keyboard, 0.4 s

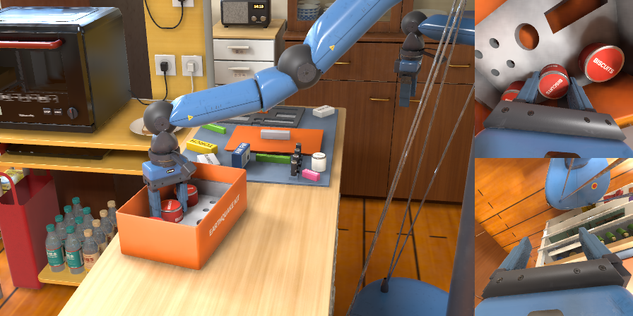R 504 587 1689, 0 100 0, -43 0 -90, 94. L -175 659 1163, 1 100 0, -86 1 -52, 54. Base. Camera 707, -1 42 91, 100 3 0

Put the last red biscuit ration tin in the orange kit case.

L> d1 f2 w1 z10
